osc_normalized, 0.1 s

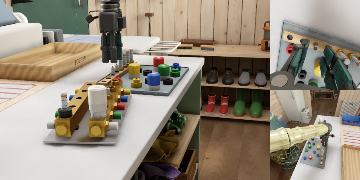R 749 -109 92, -1 1 -100, -14 -99 -1, 36. Camera 471 1144 350, 15 -95 -28, -99 -15 -2

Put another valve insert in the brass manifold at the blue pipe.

[0.001, -0.002, -0.003, 0.000, 0.000, 0.000, 0.36]
